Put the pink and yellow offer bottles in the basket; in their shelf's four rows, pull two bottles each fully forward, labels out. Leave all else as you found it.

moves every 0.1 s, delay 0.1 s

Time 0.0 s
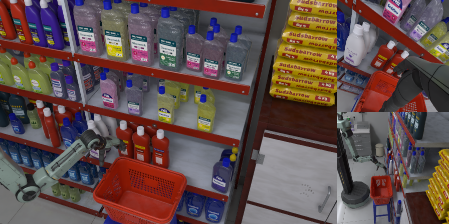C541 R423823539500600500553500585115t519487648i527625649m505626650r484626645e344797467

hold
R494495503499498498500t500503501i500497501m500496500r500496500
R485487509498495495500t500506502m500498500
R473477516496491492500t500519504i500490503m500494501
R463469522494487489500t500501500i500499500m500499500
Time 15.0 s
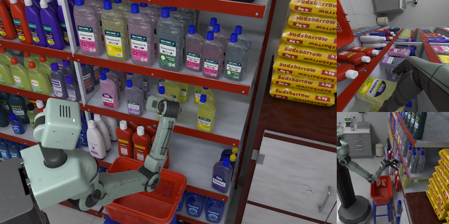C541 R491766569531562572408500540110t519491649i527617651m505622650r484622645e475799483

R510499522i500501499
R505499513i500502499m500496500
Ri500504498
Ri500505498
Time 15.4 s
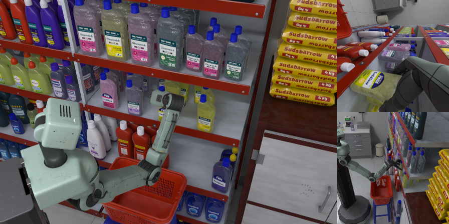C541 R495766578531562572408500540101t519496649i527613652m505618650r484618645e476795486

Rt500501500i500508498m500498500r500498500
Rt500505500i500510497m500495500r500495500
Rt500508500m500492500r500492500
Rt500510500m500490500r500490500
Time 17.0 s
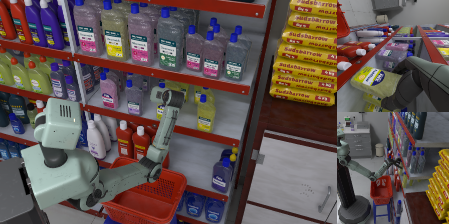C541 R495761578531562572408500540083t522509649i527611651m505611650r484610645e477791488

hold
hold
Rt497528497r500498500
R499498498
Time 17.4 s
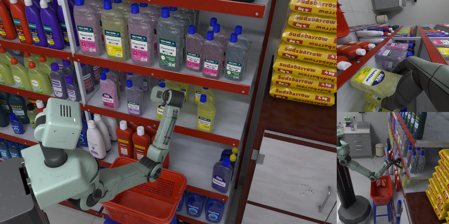C541 R496761578531562572408500540083t522509649i527611651m505611650r484610645e477791488

R499498498i500486501r500495500
R499498498
hold
hold
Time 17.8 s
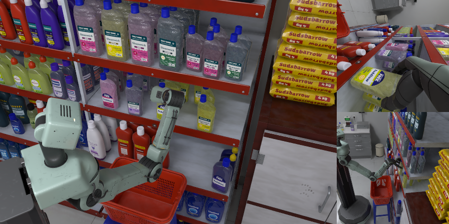C541 R495761578531562572408500540083t522508649i527611651m505611650r484608645e477791488

R495498487t496529497r501498500
R491498474
R488498465
R488499464
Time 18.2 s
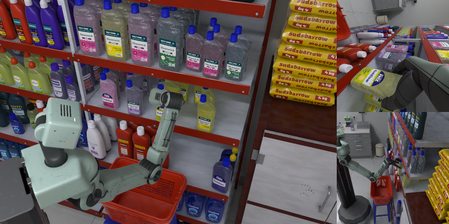C541 R493761573531561572408500540083t521508649i527611651m506611650r484608645e477794486

R490504472500502501500
R492511481500506501500
R492522482499511500500
R489532479499516500500
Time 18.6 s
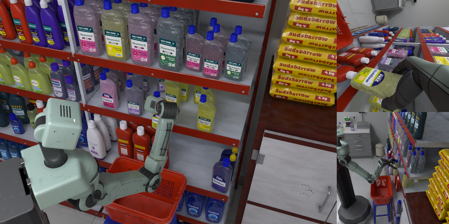C541 R489763560534561571410500544083t521508649i527611651m506611650r484608645e475801480

R488537476500519500500
R488540476500521500500
R489541478500522500500
R490542479500522500500
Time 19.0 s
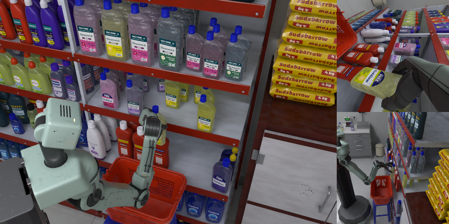C541 R485780550553562558426500567083t520508649i527611651m506611650r484608645e460819470

R490543480500523500500
R491544481500524500500
R491544482500524500500
R491546483500524500500
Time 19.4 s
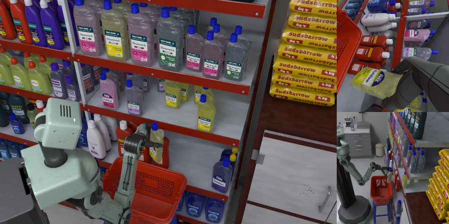C541 R482800541570562536454500589083t520508649i528611651m506611650r484608645e440832452

R492547485500523499500t496529497i499485501m501486499r501497500
R493547486500523499500
R494547487500524500500
R495549488500525500500
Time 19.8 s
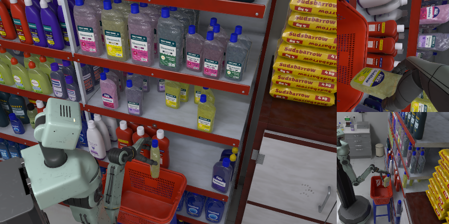C541 R479821532578562508490500599083t520508649i527610651m506611650r485608645e428838434

R496551489500524500500
R499551489500524500500
R502551490499524500500
R503551491500524500500
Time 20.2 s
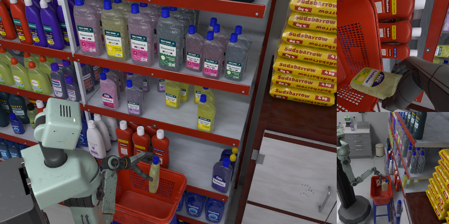C541 R478844525575562478528500596083t519508649i528610651m507611650r485608645e425839429

R504550493500523500500
R505548495500521500500
R505545496500520500500
R505542496500519500500t498529497i499486501m499486499
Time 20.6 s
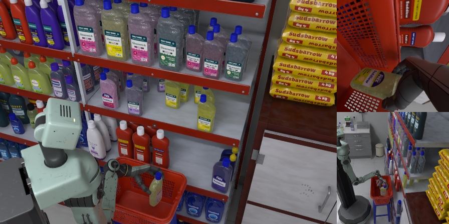C541 R480867521563561453560500580083t519508649i528610651m507611650r485608645e425838437

R505539497501517501500
R505533498501514501500
R503525498500511500500
R501513499501507500500
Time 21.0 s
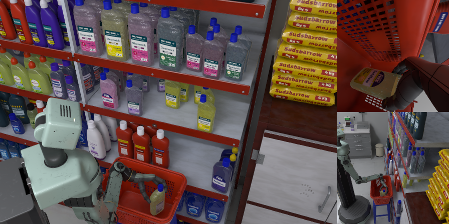C541 R481885519548561437579500561083t519508649i527610652m506611650r485608645e426835448

R500503500
hold
hold
hold
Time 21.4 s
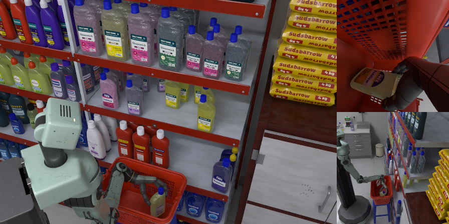C541 R482889518544562435583500556083t519508649i527610652m506611650r485608645e427834452

Rt499529497r500497500
hold
R500499501
hold
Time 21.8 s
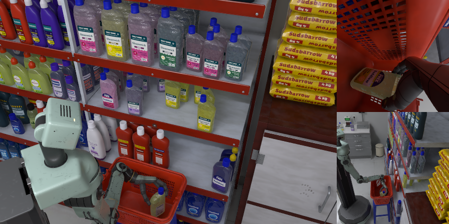C541 R482889518544562435583500556083t520508649i527610652m506611650r484608645e427834452

hold
R500498500
hold
R500500500
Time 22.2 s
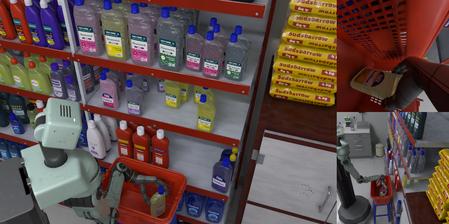C541 R482889519544562435583500556083t520508649i527610652m506611650r484608645e427834452

R500503500
R499504500
R499504500
R500504500
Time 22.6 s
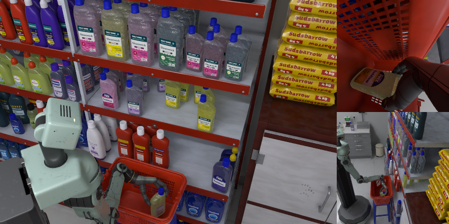C541 R482890518544562435583500556083t520508649i527610652m506611650r484608645e427834452

R500504500
R500504500
R500498499 B500500500
hold
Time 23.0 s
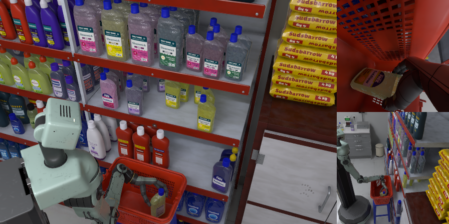C541 R482892519545562435583499556083t518508649i527610651m505611650r484608645e427833453

R500499499
hold
hold
hold
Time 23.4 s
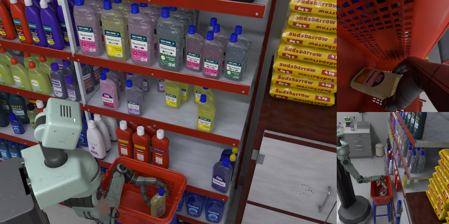C541 R482891518544562435583500556083t519508649i527610652m506611650r484608645e427834452

R500500500t500516499i499492501m500492500r500499500
Rt500501500i500499500m500499500r500499500
Rt500499500i500501500m500501500r500501500
hold
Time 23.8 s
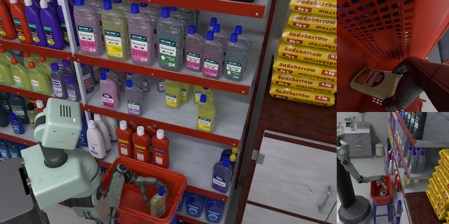C541 R482891518544562435583500556085t520507649i527611652m506611650r484608645e427833453

Rt500501500i500501500m500501500r500502500
Rt500501500
Rt500497500i500504500m500504500r500505500
Rt499487500i500509499m500508501r500513500
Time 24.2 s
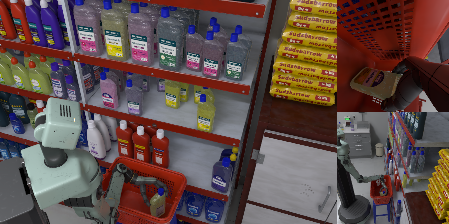C541 R482891518544562435583500556089t520505649i527613651m506614649r484610645e427833453

Rt499484499i500511498m500510500r500513500
Rt500490499m500506500r500507500
Rm500501499
Rm500499500
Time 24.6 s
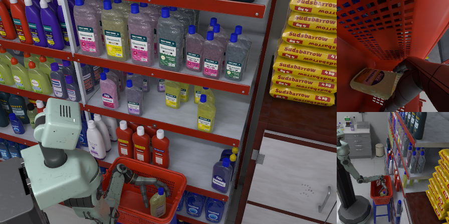C541 R482891518544562435583500556114t519490648i527624650m505623650r484623645e427834452

R499495501500498500500
R497486502500495500500
R495478504500493500500i500499500
R494472505500491500500
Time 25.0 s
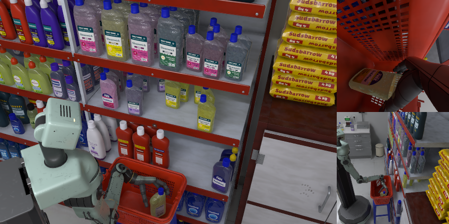C541 R481888519547562437580500559113t519491648i527624649m505622650r484623645e426834450

R492468507500489500500i500499500
R490464508500487500500i500501499
R487459510500485500500
R483456512500484500500
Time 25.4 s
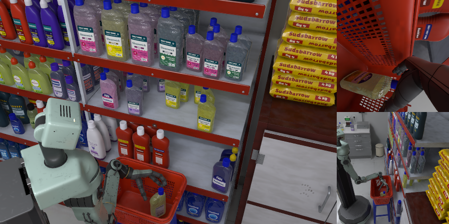C541 R478874523557563446569500572110t519491648i527618651m505622650r484623645e425836444

R479455514500483500500
R476457515500482501500
R474460517500482501500
R471462518500482500500
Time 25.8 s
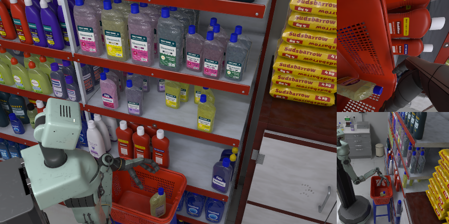C541 R470855529568563464547500588109t519491648i527616652m505622650r484623645e423837439

R468464519500482500500
R468465520500482501500
R470465521500482502500
R471465522500482502500
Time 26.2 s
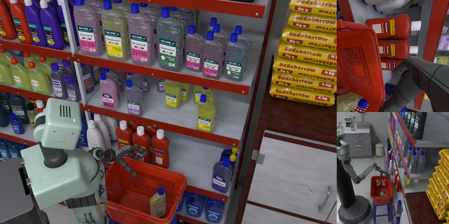C541 R456838539575564485520500598109t519491648i527616652m505622650r484623645e421837442

R472464523500482502500
R474463523500481502500
R475463524500481503500
R476464525499481502500
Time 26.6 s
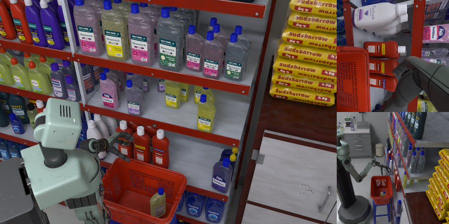C541 R443822550575566507491500600109t519491648i527616652m505622650r484623645e419834450

R477464526500480501500
R477465527500480502500
R477465527500481502500
R478465527500480501500
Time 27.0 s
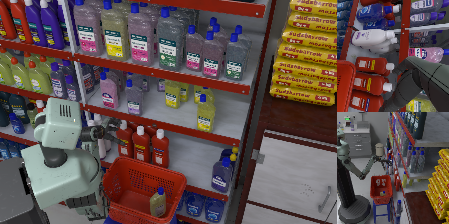C541 R432806562568567528462500592109t519491648i527616652m505622650r484623645e417828464

R478464527500480500500
R479464528500480500500
R479464528500479501500
R480464527500479501500
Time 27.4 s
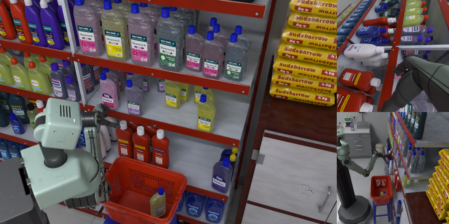C541 R422790575557567547435501576109t519491648i527616652m505622650r484623645e417819480

R481463527501480501500
R483463526501480501500
R485467523500482500500
R490476517500487500500
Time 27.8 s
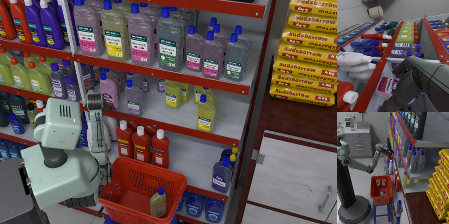C541 R412773588539567563415500552109t519491648i527616652m505622650r484623645e420805496

R494485511501492501500
hold
hold
R500500500
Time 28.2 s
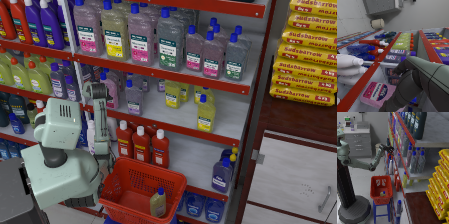C541 R408766594530567568408500540109t519491648i527616652m505622650r484622645e422797502

R500500500500500500500
R502500505
R507500515
R512500524
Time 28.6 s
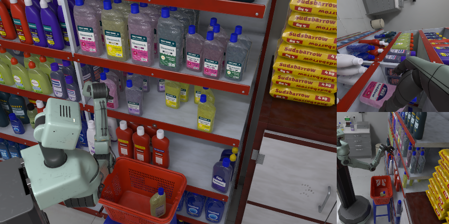C541 R409766595530567568408500540109t519491648i527616652m505622650r484623645e422797502

R514500529
R512500529t500504500i500504498m500497500r500497500
R510500524t500505500i500503498m500495500r500495500
R508499516i500503498
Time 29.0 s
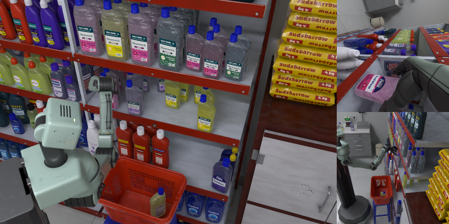C541 R415766608530567568409500540106t520493649i527616652m506621650r484621645e425791506

R504499507
Ri501504498
Ri501505498
Rt500503500i501509497m500496500r500496500
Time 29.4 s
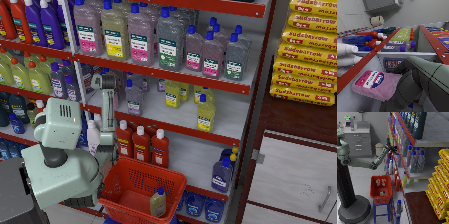C541 R416766611530567568409500540101t520496649i527614652m506617650r484618645e427789507

Rt500506500m500493500r500493500
Rt500509500m500490500r500490500
Rt500505500i500507498m500495500r500495500
Rt500505500m499500500r500495500
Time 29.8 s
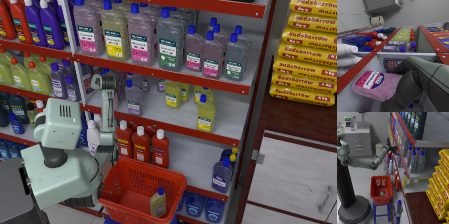C541 R416766611530567568408500540093t520502649i527617651m506611650r484609645e427789507

R500499500t500510501i500499500m500497500r500503500
Rt501523500i500491502m500493500
Rt501534498i499484503m500489499
R499497500t501531498m500486499
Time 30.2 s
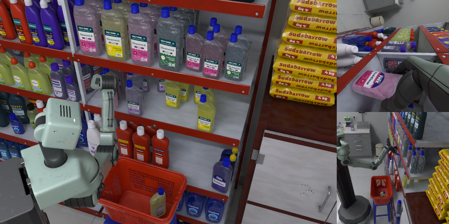C541 R416766611530567568409500540086t520507649i527613653m505613650r484611645e427789507

R499492500t501530497i500490501m500485499
R500487499m501484499r500499500
R500485498t499528497
R500486498t498529497
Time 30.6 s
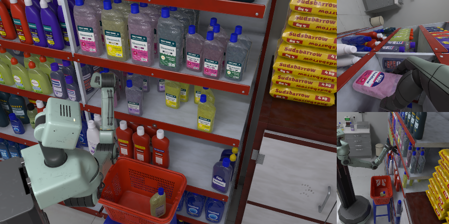C541 R416763611530567568409500540083t522509649i528611653m505611650r484611645e427787508

hold
hold
hold
hold
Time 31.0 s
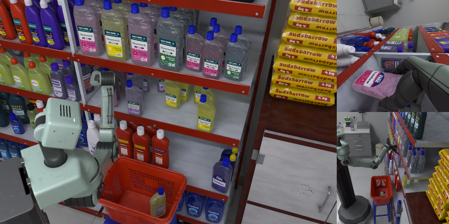C541 R416761611530567568409500540083t522509649i528611653m506611650r484611645e427785509

R496498486
R491498472t497529497m500486499
R486498462
R485498458
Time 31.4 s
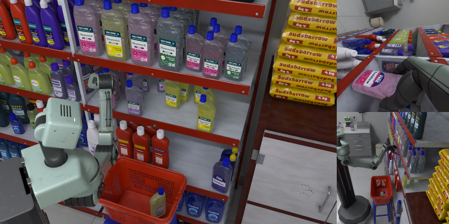C541 R413761603530567568408500540083t521509649i528611653m506611650r484611645e426789507

R490500465
R496504474
R504514476499501500500
R511526474499502500500
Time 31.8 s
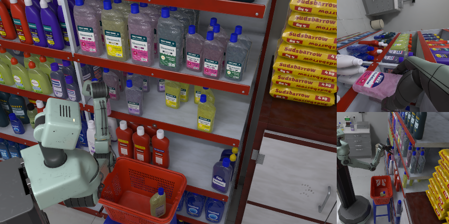C541 R410762589530566568408500540083t520509649i528611653m506611650r484611645e423796503

R515533470500500500500
R517537468500498500500
R519540468500497500500
R519541469500496500500
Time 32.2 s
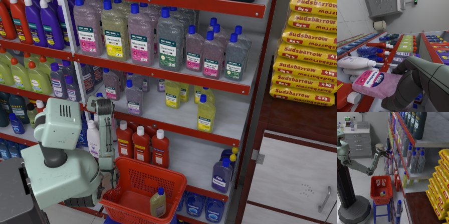C541 R416778576529567569408500539083t520509649i528611653m506611650r484611645e427810490

R519541470499495500500
R520540470499495500500
R521540469500494500500
R521540469500493500500
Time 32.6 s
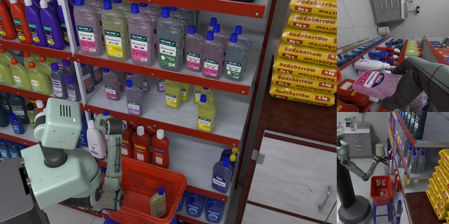C541 R425797563524567571405500532083t520509649i528611653m506611650r484611645e433825471

R521540471499492500500
R521541473499491500500
R521543475500490499500
R520544477500489499500
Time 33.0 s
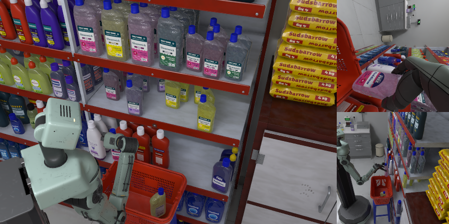C541 R434816550514567573402500519083t520509649i528611653m506611650r484611645e435833451

R518546480499489500500
R518548483499490500500
R516549486499490500500
R514549488500489499500t497529497
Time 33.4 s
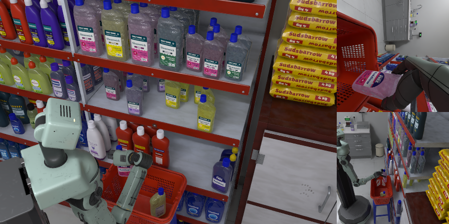C541 R441837542501567575400499502083t520509649i528611653m506611650r484611645e435837438

R512550489500489499500
R511551490499490500500
R510551491499490500500
R508551492500490499500
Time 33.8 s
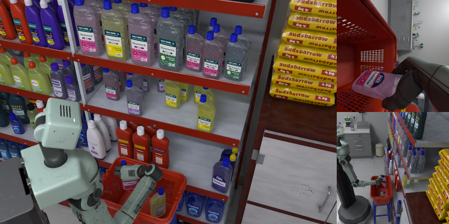C541 R446861538488567574401499485083t520509649i528611653m506612650r484611645e435837434

R507550492500490499500
R506547493499491499500
R505537495499493499500
R503525496500495499500
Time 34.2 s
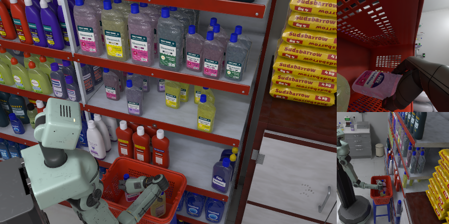C541 R448883535478567571405500470083t519509649i528611653m506612650r484611645e438837437

R501511497
hold
hold
hold
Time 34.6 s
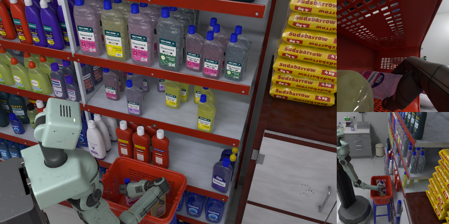C541 R449888534476567570406500467083t519509649i528611653m506612650r484611645e439836439

R500499500
R500501500
R500503499
R500504499t499529497i499492501
